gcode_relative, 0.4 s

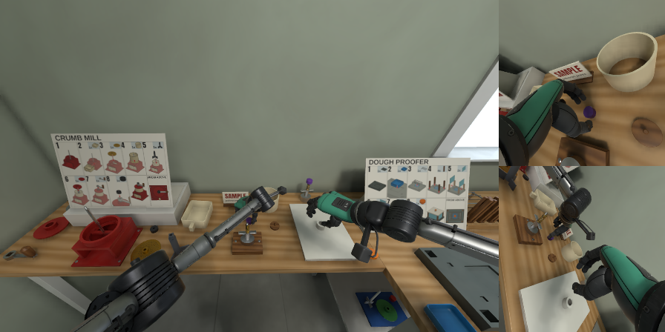R 464 -226 173, 38 -1 -93, 69 67 28, 29, tips 15 25 124, 24 69 125, 7 69 126, -9 40 66, -21 39 59. L 589 -8 36, 0 -1 -100, -86 -51 0, 44, tips 15 -17 124, 24 -77 125, 6 -76 125, -10 -40 66, -22 -39 59. Base. Camera 115 -1 595, 84 -1 -54, -1 -100 0

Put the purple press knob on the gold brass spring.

T1 G91 G1 X0.0 Y0.0 Z0.0 A0.0 B0.0 C0.0 S28.9
T2 G91 G1 X-0.1 Y-0.3 Z-14.8 A0.0 B0.0 C0.0 S44.6
